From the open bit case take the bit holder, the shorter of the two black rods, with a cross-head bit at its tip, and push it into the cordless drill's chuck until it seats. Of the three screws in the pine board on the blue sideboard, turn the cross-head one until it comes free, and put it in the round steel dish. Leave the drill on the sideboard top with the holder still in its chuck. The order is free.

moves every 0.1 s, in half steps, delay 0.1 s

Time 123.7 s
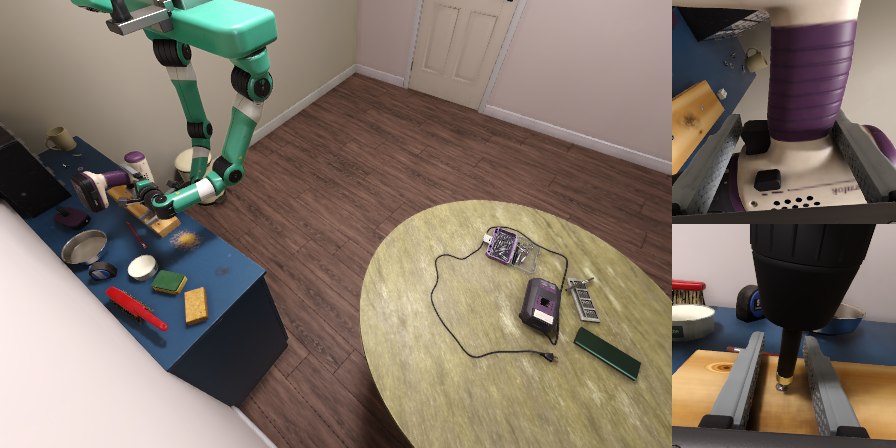C552 R313733438440500420420500560036e356696536 L315687453422504562517405527080e407683455

R495500494
R495502494
R495502494
R497502492
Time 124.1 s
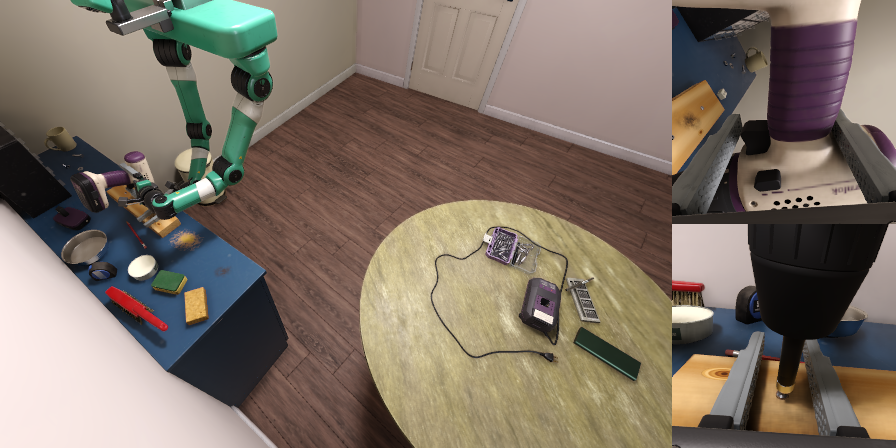C552 R312733437440500420420500560036e356696534 L315687453422504562517405527080e407683455

R497500492
R498502494
hold
R502500503 L501500502500500500500
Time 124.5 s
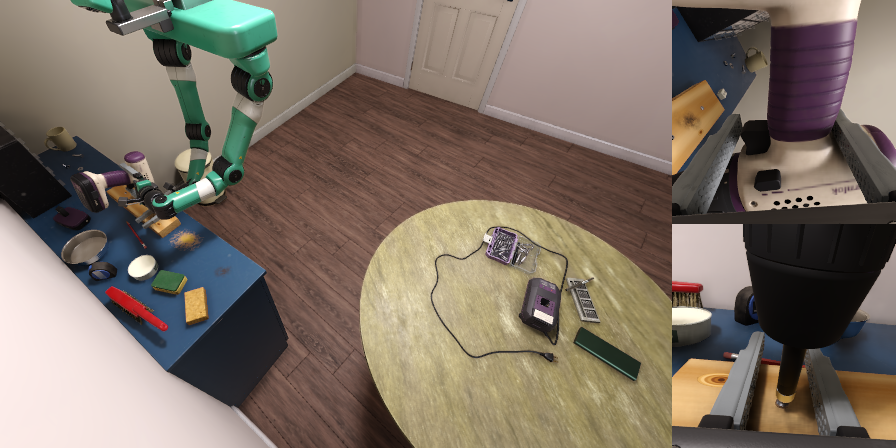C552 R311733436440500420420500560036e355696532 L315687453422504562517405527080e407683455

R504500502
hold
L501502502
hold
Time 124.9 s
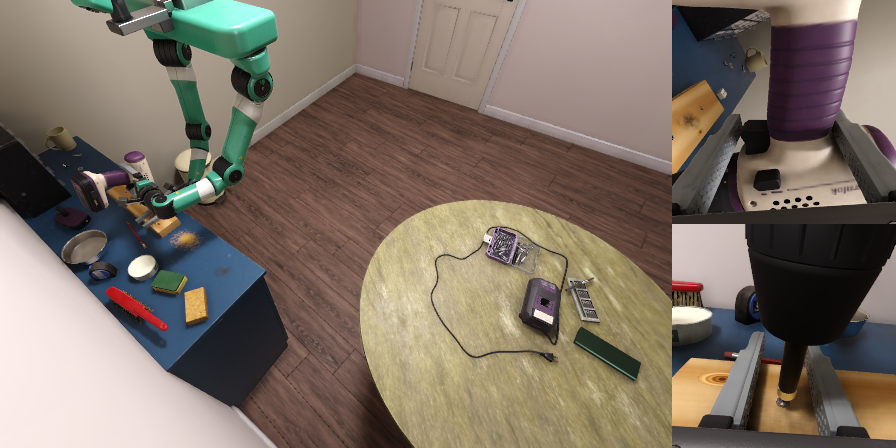C552 R311733436440500420420500560036e356696533 L315687453422504562517405527080e407684455

hold
L501506502
L501510502
L501514502
